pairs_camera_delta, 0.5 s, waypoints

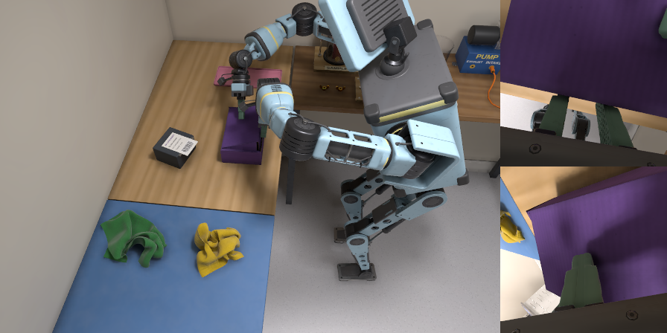R -32 -192 1533, 2 99 17, 23 -17 96, 0. L 51 -135 1505, -5 60 80, 8 -79 60, 30. Base. Camera 1207, -3 -61 -79

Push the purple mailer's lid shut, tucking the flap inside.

R: position x=+4 y=+5 z=+7 rotation rx=+0.4 ry=+0.1 rz=-0.3 grip=+1 | L: position x=+29 y=-22 z=-33 rotation rx=-0.4 ry=+2.6 rz=-2.1 grip=-1
